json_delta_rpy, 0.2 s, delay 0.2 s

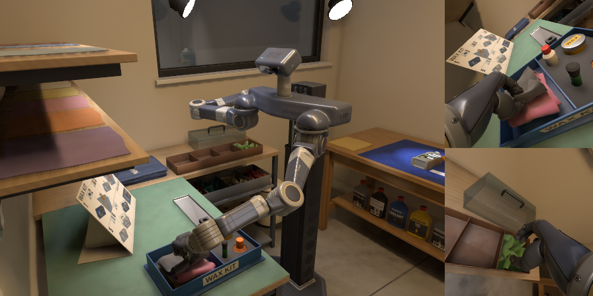R -121 -570 1005, 0 0 -100, -28 -96 0, 36, tips 15 21 124, 24 72 125, 6 72 125, -10 40 66, -21 39 59. L 623 228 884, 1 -16 -99, -5 99 -17, 2, tips 16 -38 123, 24 -55 125, 5 -55 125, -11 -43 56, -22 -42 51. Base. Camera 955 988 1576, -49 -80 -35, -85 53 -3

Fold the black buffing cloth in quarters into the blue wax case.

{"right": {"grip": 0.37}, "left": {"position": {"x": -0.5, "y": 0.2, "z": -2.6}, "grip": 0.00}}
